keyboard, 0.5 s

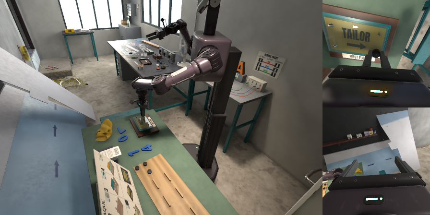R -95 290 1405, -93 29 -21, -22 2 98, 110. L -136 805 1071, 0 100 0, -50 0 86, 24. Base. Camera 878, 1 57 82, 100 -2 0

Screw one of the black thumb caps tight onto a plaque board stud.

L> s1 e59 x10
